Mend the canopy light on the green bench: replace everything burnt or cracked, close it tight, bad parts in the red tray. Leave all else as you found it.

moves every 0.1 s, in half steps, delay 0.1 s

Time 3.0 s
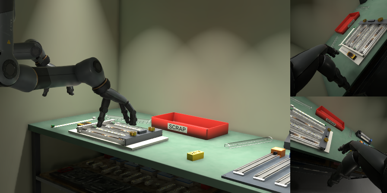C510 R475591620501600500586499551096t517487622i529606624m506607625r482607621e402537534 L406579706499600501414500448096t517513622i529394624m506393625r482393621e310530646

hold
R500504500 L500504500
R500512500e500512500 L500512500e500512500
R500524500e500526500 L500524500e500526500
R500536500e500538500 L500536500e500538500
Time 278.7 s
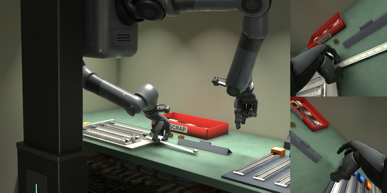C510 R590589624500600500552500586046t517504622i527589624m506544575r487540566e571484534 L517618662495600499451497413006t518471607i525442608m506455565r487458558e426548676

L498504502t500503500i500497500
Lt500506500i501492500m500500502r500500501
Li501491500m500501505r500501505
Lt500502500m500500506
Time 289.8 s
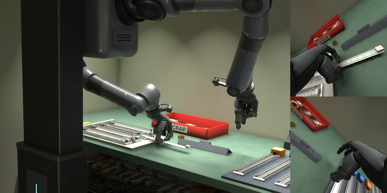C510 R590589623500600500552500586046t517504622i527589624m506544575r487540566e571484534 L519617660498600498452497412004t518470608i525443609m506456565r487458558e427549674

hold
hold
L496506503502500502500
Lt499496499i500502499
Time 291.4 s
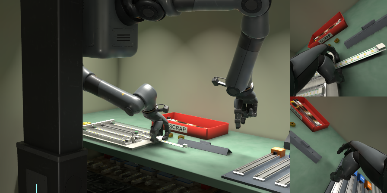C510 R590589624500600500552501586046t517504622i527589624m506544575r487540566e571484534 L516618662497600499453497412016t517476607i526432609m506456574r487460565e424548675

L500490500e503494508
L500478500
L500462500
L500448500
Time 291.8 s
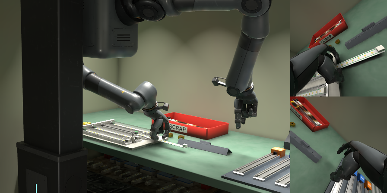C510 R590589624500600500552501586046t517504622i527589624m506544575r487540566e571484534 L516615662497600499453497412016t517476607i526432609m506456575r487460566e424547677

L500440500
L500442502
L500454502e502490512
L500470500
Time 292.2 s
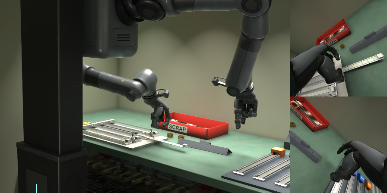C510 R590589624500600500552501586046t517504622i527589624m506544575r487540566e571484534 L516603662497600499453497412016t517476608i526432609m506456575r487460566e423546679

L500486500
L500496500
hold
hold
hold
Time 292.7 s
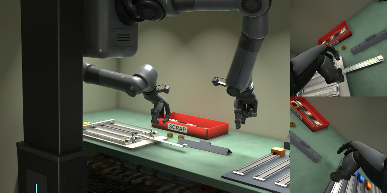C510 R590589624500600500552501586046t517504622i527589624m506544575r487540566e571484534 L516600662497600499453497412016t517476608i526432609m506456575r487460566e424545680

Lt500502504i500496506m500500505
Lt499511512i501485514m500495522
Lt499526515i502471515m500472543
Lt500532510i502471508m500448542
Li502479500m500444526
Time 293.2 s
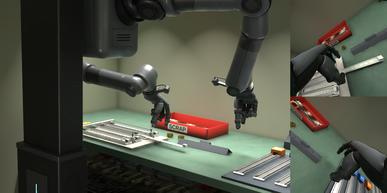C510 R590589624500600500552501586046t517504622i527589624m506544575r487540566e571484534 L516600662497600499453497412051t516493622i528408625m506443609r487460566e424545680

Lt501512499m500462507
Lt500506499m500482500
hold
hold
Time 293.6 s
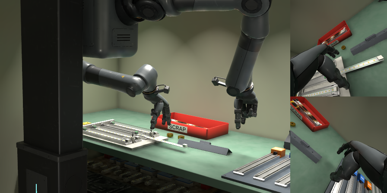C510 R590589624500600500552501586046t517504622i527589624m506544575r487540566e571484534 L516600662497600499453497412096t517512622i529394623m506394624r487460566e424545680

hold
R490504499 L496490503t500495501i499507501m500504500
R476510499502498500500 L486482512500502500500t500490502i499513501m500509500
R456518498504494502500 L465486534500506500500t500485502i499515501m500513500
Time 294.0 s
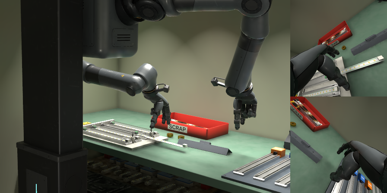C510 R588589624500600500552500586046t517504622i527589624m506544575r487540566e571484534 L516599663497600499453497412096t517511622i529399624m506395624r487460566e423545680

R436526496504492502500 L443496555500510498500i499513500m500513500e427464537
R414534495504490502500 L422500573500514498500i499513500m500513500e404446544
R398540495505490505500 L411500583500516498500i499513500m500512500e390430540
R394542494505488505500 L406500587500516498500t500497498i499513500m500512500e389418530
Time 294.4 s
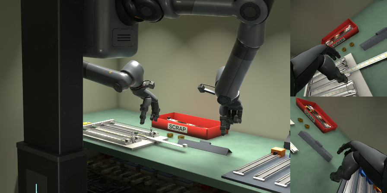C510 R573596623498600502546499589046t517504622i527589624m506544575r487540566e571489533 L502598675498600499445498416066t517497625i527417624m506412624r487460566e409537687

R398542493505488505500 L408500585500514498500t500493499i499512500m500512500e396410521
R410538494505490505500 L408502585500514498500t500490499i499512500m500512500
R426532495505492505500 L410500587500516498500t500489500i499510500m500512500
R450522498504494502500 L408500587500516498500t500488500i500505500m500512500
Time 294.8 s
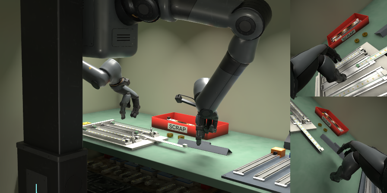C510 R553604622494600506539497592046t517504622i527589624m506544575r487540566e569499532 L482598694499600500436499423044t517489623i525432625m506427624r487460566e386519692

R470512498502496502500 L408500587500516498500t500488500i500504500m500505500
R486504500 L410500587500516498500t500489500i500502500m500505500e457410490
R496502499 L412500586500514498500t500489500
L420502576500512498500t500498499i500502499m500503499
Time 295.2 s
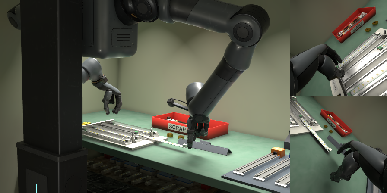C510 R546607622493599507537496593046t517504622i527589624m506544575r487540566e568504532 L463597713500600501427500432023t517476624i525437625m506435624r487460566e373499690

L434506562498512500500t500499500i500499500m500501500
L457514539500508500500t500501500i500499500
L484520514t500495500i500501500m500501500r500500499
L498516502t500498500i500500501m500500501r500500501
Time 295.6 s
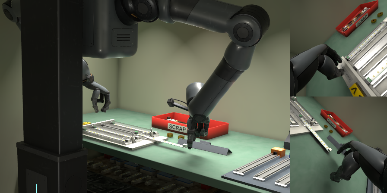C510 R546607622493599507537496593046t517504622i527589624m506544575r487540566e568504532 L451599724500600500422500437020t517473623i525437624m506437624r487460566e369491687

Li500501500m500501500r500500501
Lt500495499i500502499m500502499r500500499
Lt500499501i500500499m500499500r500500499
R500502500 L500502500t500499500i500499500m500499500r500501500
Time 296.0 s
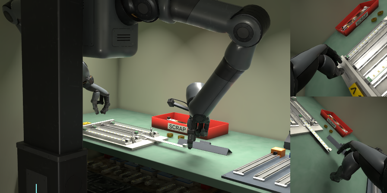C510 R547607622493599507537496593046t517504622i527589624m506544575r487540566e568504532 L451601724500600500422501437014t517469623i525439624m506439624r487460566e369493687

R500512500 L498512502i500498501r500500501
R498524502 L496526503
R493532507500498500500 L493544505500498500500
R488534513e499530520 L491558507502498500500
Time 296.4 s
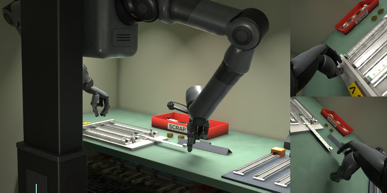C510 R546610622493599507536496593046t517504622i527589624m506544575r487540566e568506533 L450605725500600500422500437016t517469623i525437625m506437624r487460567e369496687

R482522518 L493556505502498500500
R475508523 L498544504
R466500530 L498532500
R457498535 L496526498
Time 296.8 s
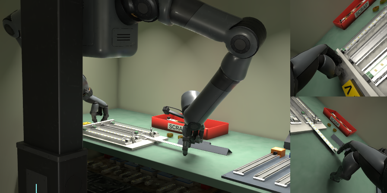C510 R542614626493599507536496593046t517504622i527589624m506544575r487540566e568512537 L449614726501600501423501436016t517470623i525437625m506437624r487460567e370507685

R448498546e501534540 L496530498
R442500557e500538548 Lt500500501
R440500561e495540552
R440500561e491540553 Lt501500501
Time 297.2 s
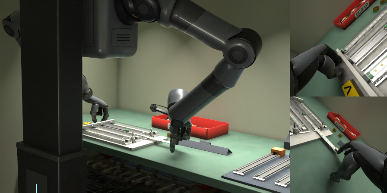C510 R530614635492599507536496593046t517504622i527589624m506544575r487540566e568519545 L449614726501600502423502436016t516470623i525437625m506437624r487460567e370508685

R438500559e487542555 Lt501500501
R438500559e483542554
R440498559e481540554
R442498557e479536554
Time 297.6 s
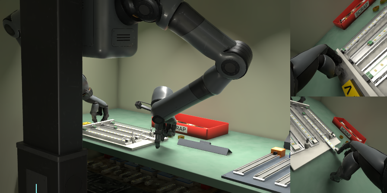C510 R517614647493599507536496593046t517504622i527589624m506544575r487540566e565528557 L449614726500600501423501436016t516469623i525437625m506437624r487460567e370507685

R453500548e480528544
R465500536e484518532
R476500527
R481502522
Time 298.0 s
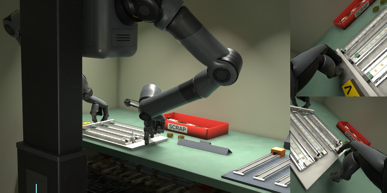C510 R508614655493599507536496593046t517504622i527589624m506544575r487540566e560534567 L449614726500600501423501436016t516469623i525437625m506437624r487460567e370507685

R485502520 Lt502501501
R485500520
R483500522
R479500522500498502500
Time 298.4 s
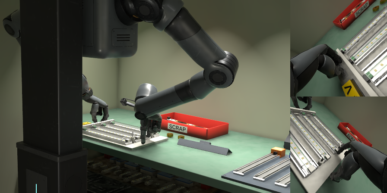C510 R505614658493600507536496593044t517504622i527586624m506544575r487540566e558536570 L449614726500600501423501436016t516469624i525437625m506437624r487460567e371507685

R475502521i500505500
R473502523i501507500 Li500499500
R471502520i501509500 L494530499
R474502517i501512500
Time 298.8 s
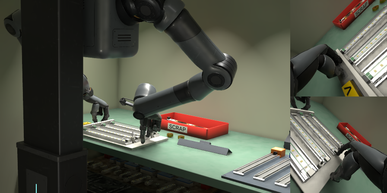C510 R505614659494600508539495592042t517504622i527581624m506544575r487540566e556538572 L450614726499600502423500436016t515470624i525437624m506437624r487460567e371507685

R483502506i501514500 L494530499t504501500
R494502497i502516499e513488492
R509502489i501515499e520482484
R520500486i501512498e521480480 Lt504501501
